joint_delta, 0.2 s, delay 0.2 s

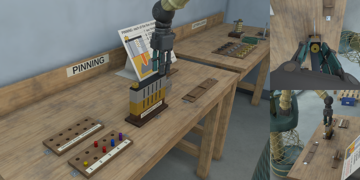R joints 169 9 -31 117 -4 -49 -81, 529 -519 184, 0 0 -100, -78 62 0, 35. Torso joints 500. Camera 303 390 564, 32 -83 -46, -94 -35 -1

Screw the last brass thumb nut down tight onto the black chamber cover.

R502503502501495502040494
